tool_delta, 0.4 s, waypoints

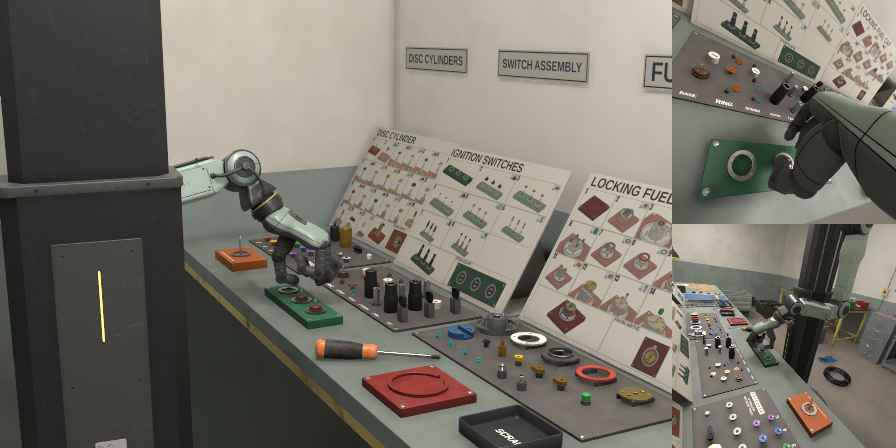R -60 488 1622, 0 100 0, 100 0 -7, 16, tips 22 32 129, 23 81 131, 8 52 87, -13 49 78. Base. Camera 1347, 0 22 98, 100 1 0

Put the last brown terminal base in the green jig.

R600534490500500450499t500501500i500500500m500500502r500500501 B500500500
